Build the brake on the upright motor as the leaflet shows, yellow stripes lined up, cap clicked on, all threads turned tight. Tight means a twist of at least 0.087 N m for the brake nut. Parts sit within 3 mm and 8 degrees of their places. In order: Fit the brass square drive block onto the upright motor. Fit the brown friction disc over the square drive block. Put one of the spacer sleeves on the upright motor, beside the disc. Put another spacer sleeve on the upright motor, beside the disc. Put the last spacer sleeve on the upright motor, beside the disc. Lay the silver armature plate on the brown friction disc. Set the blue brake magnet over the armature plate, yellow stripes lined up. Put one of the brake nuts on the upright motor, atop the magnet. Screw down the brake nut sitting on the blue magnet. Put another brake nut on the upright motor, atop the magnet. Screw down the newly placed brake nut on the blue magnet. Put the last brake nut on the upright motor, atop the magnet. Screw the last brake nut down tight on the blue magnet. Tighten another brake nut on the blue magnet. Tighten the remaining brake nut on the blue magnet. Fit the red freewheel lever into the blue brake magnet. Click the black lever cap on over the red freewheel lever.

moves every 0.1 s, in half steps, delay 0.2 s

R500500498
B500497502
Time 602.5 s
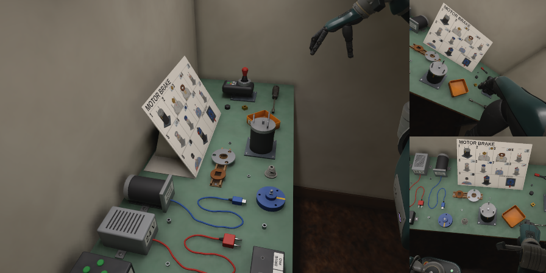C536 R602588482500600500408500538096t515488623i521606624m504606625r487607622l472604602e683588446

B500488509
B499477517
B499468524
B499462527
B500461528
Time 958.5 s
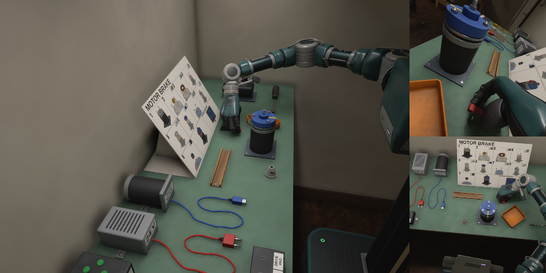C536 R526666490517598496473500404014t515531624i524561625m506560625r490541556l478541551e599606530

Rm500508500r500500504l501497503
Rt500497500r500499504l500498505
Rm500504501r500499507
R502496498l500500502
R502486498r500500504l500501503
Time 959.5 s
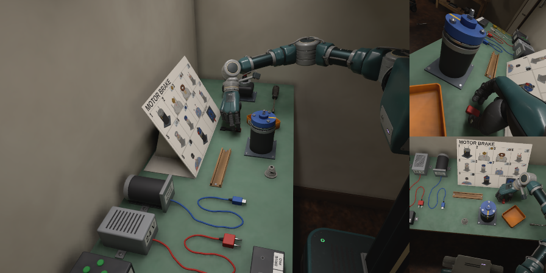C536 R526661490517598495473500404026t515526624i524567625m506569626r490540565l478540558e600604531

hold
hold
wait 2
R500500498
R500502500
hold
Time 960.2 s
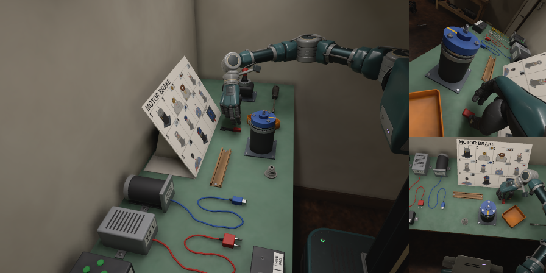C536 R526655490517598495473500404026t515526624i524567625m506568626r490540566l479539560e600601531

hold
hold
R502486498502530502500e523484519
R502474500503564504500e555472540
R505478503503586506500
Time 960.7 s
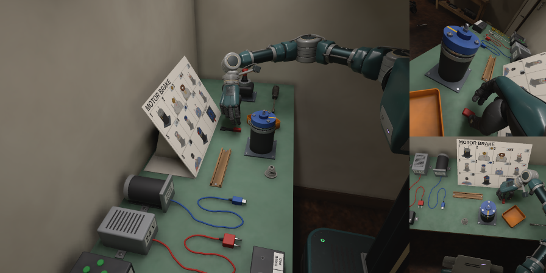C536 R526655490517598495472500404026t515526624i524567625m506568625r490540566l479539560e600602531

R507490503503592506500
R504498499503584504500e553466526
R501500496501576504500
R501502496502570502500e521460507
R504502497502568502500
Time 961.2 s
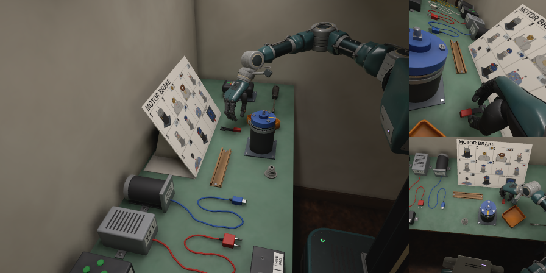C536 R526652491508599489414501448026t515526624i524567625m506568625r490540566l479539560e616594540

R504500499504568501500e497468494
R504502499504572499500
R500502498504578499500
R500504498506584499500e456490477
R500504498506590499500
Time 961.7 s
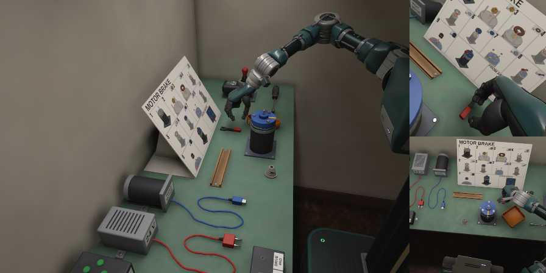C536 R526653491500599490400501509026t515526624i524567625m506568625r490540566l479539560e617585540

R498504498506596497500
R500506498506598497500e418494444
R500506500505600495500
R500504500505600495500
R500506498503600493500e431516438
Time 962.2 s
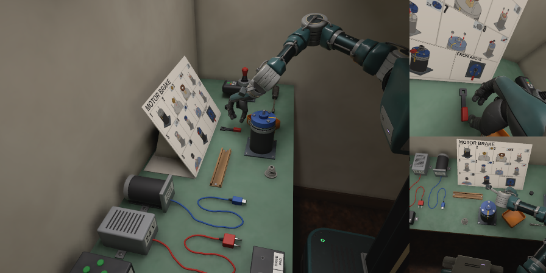C536 R525654491496600495433501574026t515526624i524567625m506568625r490540566l479539560e602584531

R500508498501598494500
R502508498501592494500e448506439
R504516497501562494500e467498457
R502518498500528498500
R502516500
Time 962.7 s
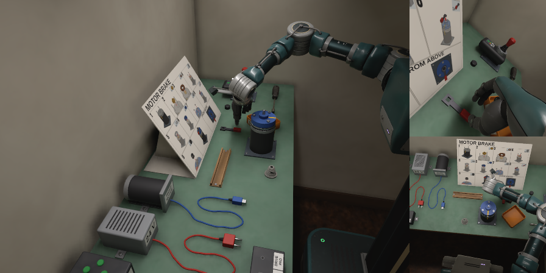C536 R525656492499600500514500599026t515526624i524567625m506568625r490540566l479539560e585586515

R502506500
hold
hold
R503506493500506500500
R507516491502512500500
R505522493
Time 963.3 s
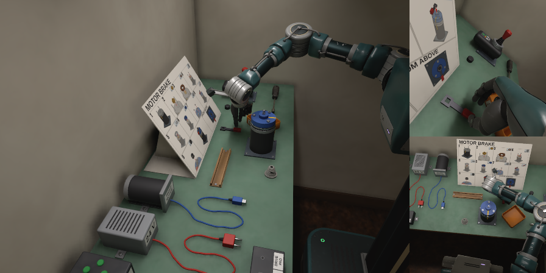C536 R526659492500600500526501596026t515526624i524567625m506568625r490540566l479539560e583587513

R503522495
R502520498
R502516498
R502512498
R502508498t500503500i500498500m500497500
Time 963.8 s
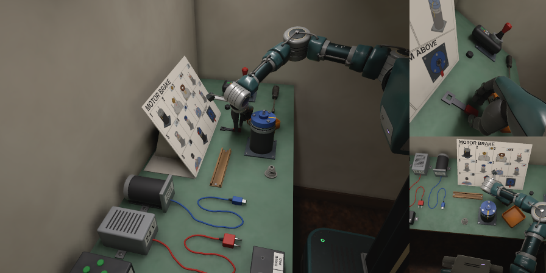C536 R526664491500600500531500595026t515526624i524567625m506568625r490540566l479539560e581590511

R502504498t500505500i500496500m500495500
Rt500505500i500496500m500495500
Rt500505500i500496500m500495500
Rt500504500i500496500m500495500
Rt500504500i500496500m500495500
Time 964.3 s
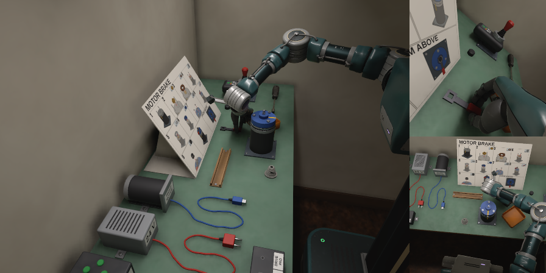C536 R526666491500600500531500595018t515530624i524564625m506563626r490540566l479539560e581592511

Rt500499500i500496500m500500499
Rt500502499i500499500m500498499
Rt501510497i499497499m500495498r500500499l500500499
Rt502519494i499494498m500491497r500500497l500500497
Rt502523491i498491496m500489495l501500497
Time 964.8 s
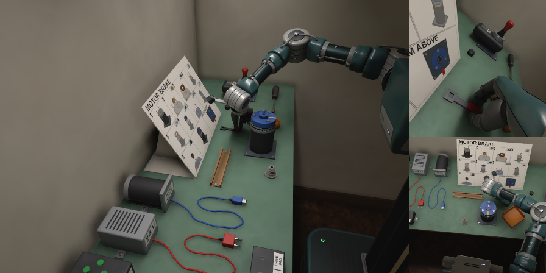C536 R526666491500600500531500595014t515531625i524560626m506561625r490540566l479539560e581592511

Rt502522492r500500497
Ri498490496m499489495r500500497l501501498
Rl500500498
Rr500500497l500500498
R502496498r500500497l500500498
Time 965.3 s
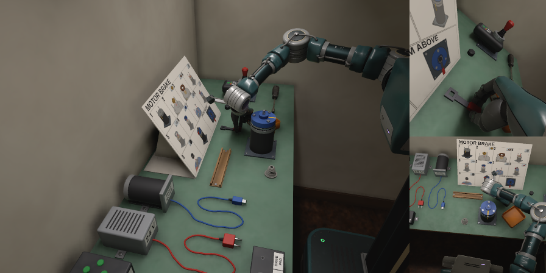C536 R526666491500600500531500595010t515534624i523560625m507560625r490540563l479539557e581592511

R502484498
R502468498r500501497l500501498
R502450498e504470501
R502436498e506450497
R503420495r499501499l500501499e509432494
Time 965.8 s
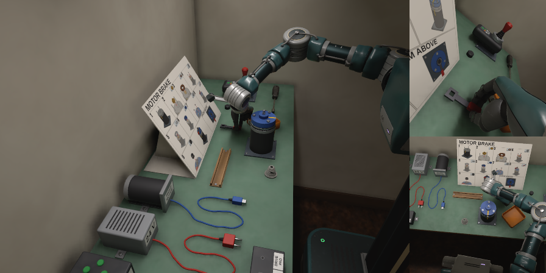C536 R526663491500600500531500595010t515534624i523560625m506559625r490540559l479540553e581590512

R509408491e512418488
R516396485500502500500e518408483
R523392478t501520493r500502499l500501499e523408480
R535396466502500500500e526410476
R549408452502496498500e529410469
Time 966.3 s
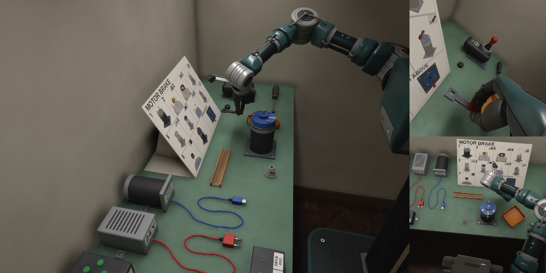C536 R528642489499600500531500595010t515534624i523560625m506559625r490541557l478541552e584571510

R563428437502496498500e531416465
R572448430502496498500e532422458
R574468428502496498500e526438459
R568480432502496498500e523444454
R561490438502496498500e516458459
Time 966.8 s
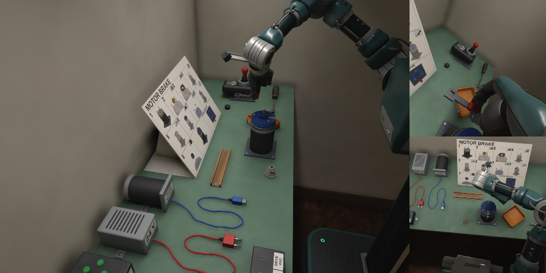C536 R539622478500600501529499596010t515534624i523560625m506559625r490543556l478542551e593548501

R556498444e509474468
R547504452500498498500
R538510461500496498500
R528516471
R517518481
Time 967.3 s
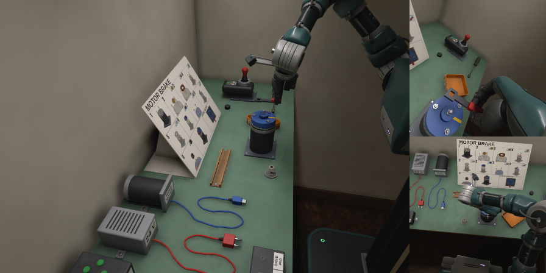C536 R556618461501600502526498597010t515534624i523560625m506559625r490543556l478542551e596538492

R509512491
hold
hold
hold
R499500494498500500500
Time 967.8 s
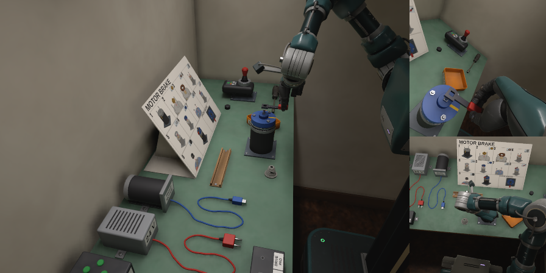C536 R560622457501600502525498597010t515534624i523560625m506559625r490543556l478542551e595538490

R496502490
R497504492498498500500
R499506496
R502510498
R504514497
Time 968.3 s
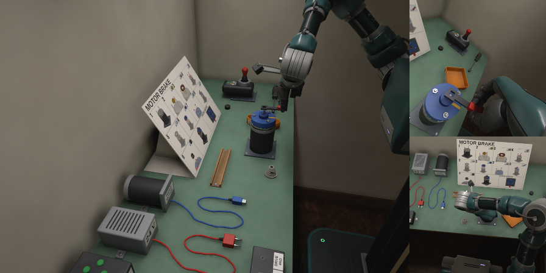C536 R559622456501600501524499597010t515534624i523560625m506559625r490543556l478542551e595539489

R502514498
R502510498
R502506498
hold
R501502496
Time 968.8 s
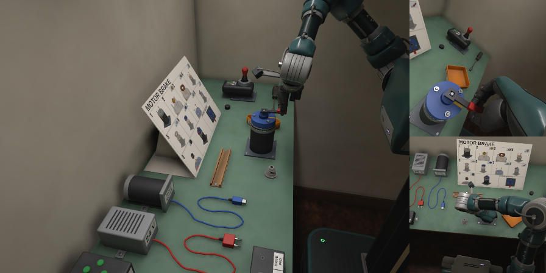C536 R559626456501600501524499597010t515534624i523560625m506559625r490543556l478542551e593540489

hold
hold
R502500498
hold
R502500500
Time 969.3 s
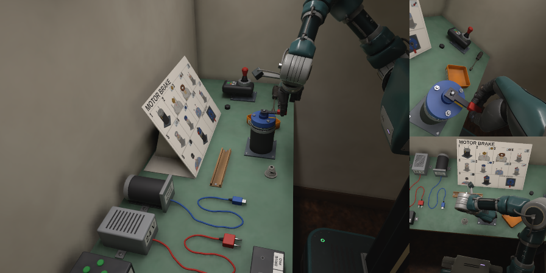C536 R559626456501600501524499597010t515534624i523560625m506559625r490543556l478542551e593540489

hold
hold
R502500498t500520493i499490497
hold
R501502496
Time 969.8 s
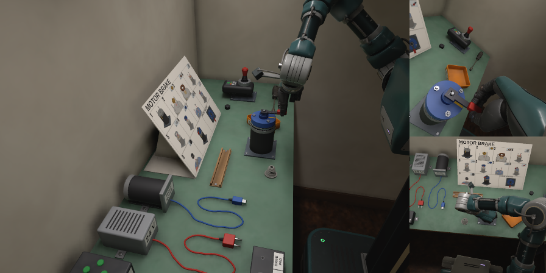C536 R559626456501600501524499597010t515534624i523560625m506559625r490543556l478542551e593541489

R501504496
R502506498
R502506498
hold
hold
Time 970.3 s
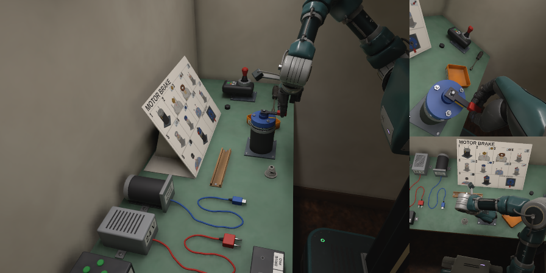C536 R559627456501600501524499597010t515534624i524560625m506560626r490543556l478542551e592541489

hold
R502498498
R502496500
hold
R504500499
hold
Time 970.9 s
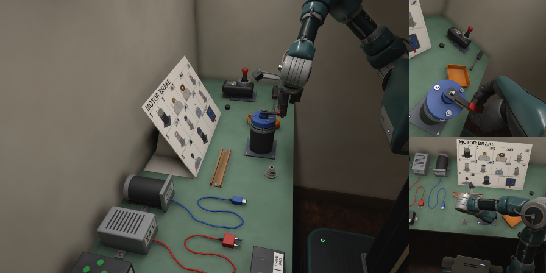C536 R559627456501600501524499597010t515534624i524560625m506560626r490543556l478542551e592541489

R502502498
hold
hold
hold
Rt500510497i499495499m499494498
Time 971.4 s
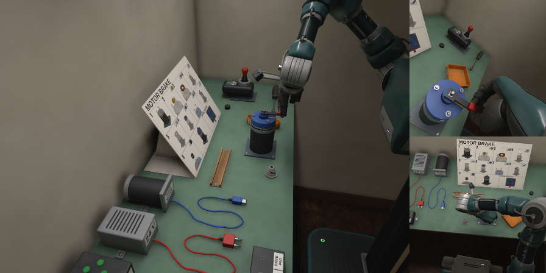C536 R560628456501600501524499597010t515534624i524560625m506560626r490543556l478542551e592541490

Rt500501500i500499500m500499500
Rt500499500i500501500m500501500
Rt500499500i500502500m500502500
Rt500499499i500502499m500502499
Rt500498500i500503500m500503500
Rt500494500i500506500m500506500r500498503l501498502
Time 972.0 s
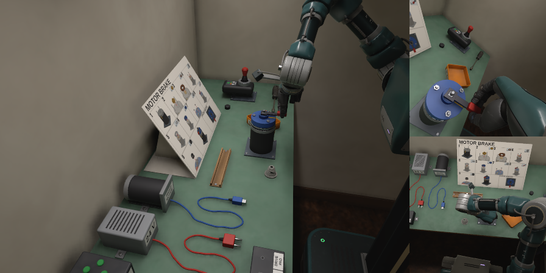C536 R560628456501600501524499597014t515532625i524561626m506561626r490543556l478542551e592541490

Rt500495500i500505500m500505500r500497504l500499503
Rr500499505l501498506
Rr500499503l500499503
R502488498t500496500i500504500m500504500r500500502
R502468498t500493500i500507500m500507500r500500502l501499503
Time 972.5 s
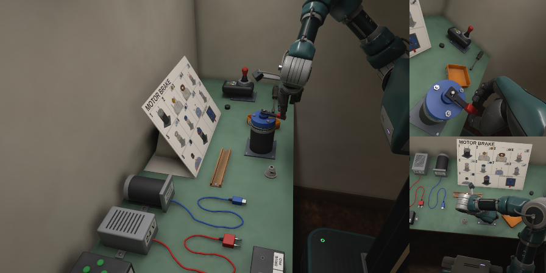C536 R560628456501600501524499597025t515526624i524567625m506567626r490540560l478541554e592541490

R494458511500490500500r500500502l501499503
R480462538500474500500r500500502
R464476568500456500500r500500502l500500502
R452496591500444500500r500500502e539512579
R445512602500438500500r500500502e545524590
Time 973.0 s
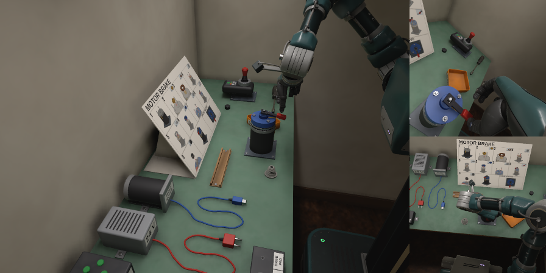C536 R559621458501600501519499598038t515520624i524574625m506574626r490540563l479539558e597539494

R444520604500434500500e548540600
R443524602498434502500e550568611
R443528602498434502500e552588613
R442534604498434502500e557596604
R441538603500434502500e558590584
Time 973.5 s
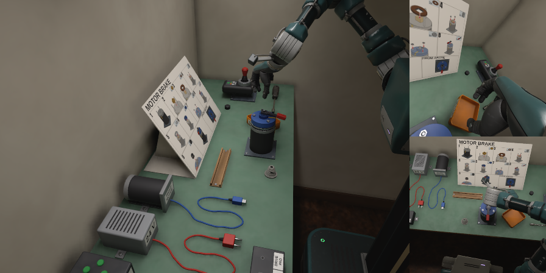C536 R544623486501600500462501592040t515519624i524574625m506574626r490540566l479539560e609548518

R443544600500436502500e554592570
R445550598498436502500
R448554595498446502500
R453558588500462502500
R459560573500478502500
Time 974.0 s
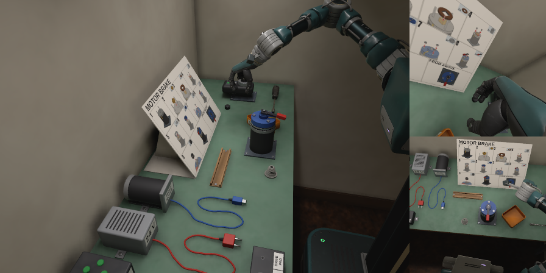C536 R529634514501600499417502556040t515519624i524574625m506574626r490540566l479539560e622571539

R465560560500490502500
R475560545
R482556529
R490550516
R497540505e492530501
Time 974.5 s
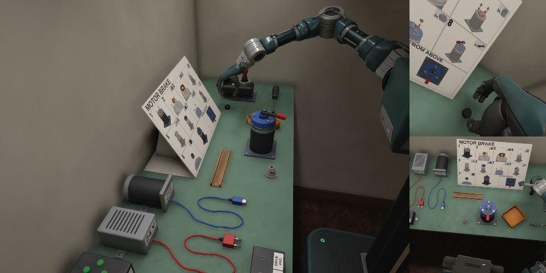C536 R520648532501600499408502539040t515519624i524574625m506574626r490540566l479539560e621581541

R500528498
hold
R502500498
hold
hold
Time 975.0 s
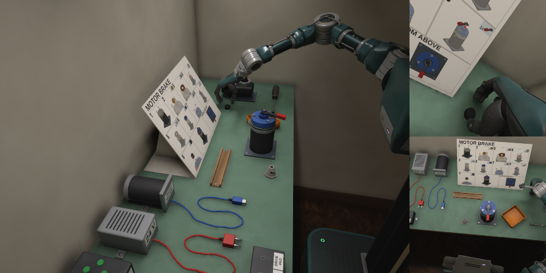C536 R518659536501600499408501539040t515519624i524574625m506574626r490540566l479539560e618586541

R505506503
R507512507
R507512507
R504508501
R502510498
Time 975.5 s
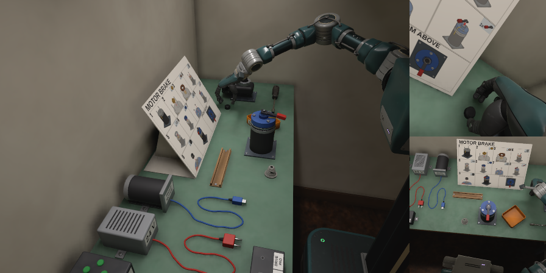C536 R518660537501600499408501539040t515519624i524574625m506574626r490540566l479539560e619587541

R501516496500500502500
R502518498
R502518498
R502512498
R501508496t500502500i500498500m500497499
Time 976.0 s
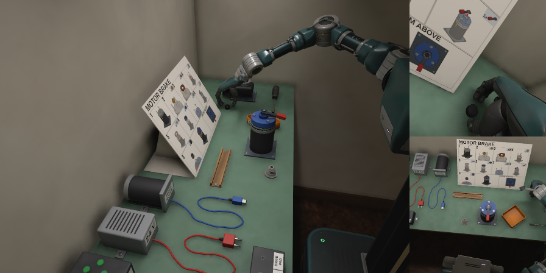C536 R519664537500600500408500539040t515519624i524574625m506574626r490540566l479539560e619588541

R502504498t500505500i500496500m500494499
Ri500496500m500495500
Rt500504500i500496500m500496500
Rt500503500i500496500m500496500
Rt500503500i500496500m500495500
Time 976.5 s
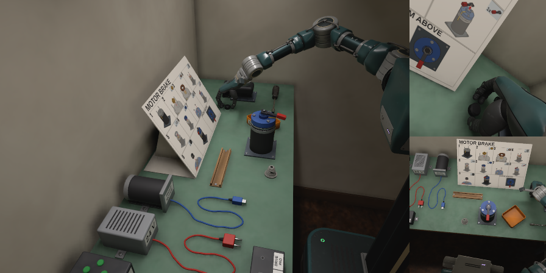C536 R519667538500600500408500539032t515523624i524571625m506570625r490540566l479539560e618589541

Rt500503500i500496500
Rt500504500i500496500m500496500
Rt500504500i500496500m500495500
Rt500504500i500496500
Rt500499500i500495500m500501500
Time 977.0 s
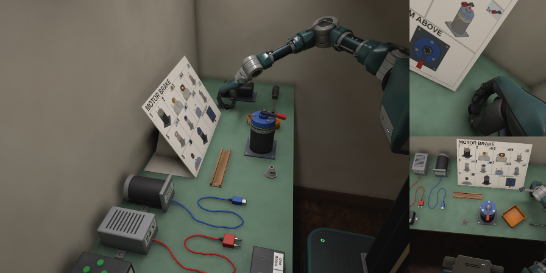C536 R519667537500600500408500539023t515527624i524566625m506564625r490540566l479539560e618589541

Rt500505499i500499500m500498499
Rt501514496i499496498m500494497r500500498l500500498
Rt502518495i499495498m500492497r500500497l501500497
Rt502516496i499494498
Ri499493498m499492497r500500497l501501497
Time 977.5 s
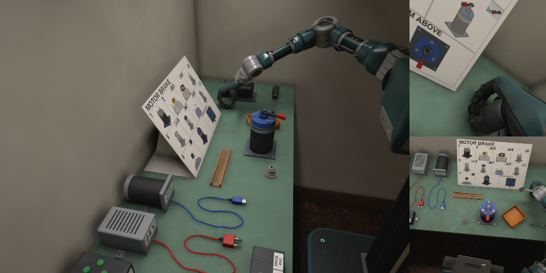C536 R519666537500600500408500539019t515528624i524563625m506563625r490540565l479539560e618589541

Rt501514496r500500497
Ri498492498l500500498
Rr500500497l500500498
R501496496
R501482496r500501497l500501498
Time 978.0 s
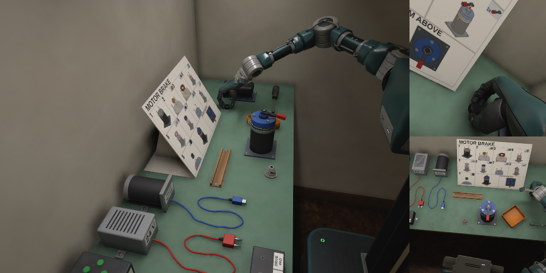C536 R519667537500600500408500539018t515530624i524563625m506562625r490540561l479540555e618589541

R501466496
R503446493e508478501
R506432485t500514496r499501498l500501498e510472500
R513420466e516468501
R522416446
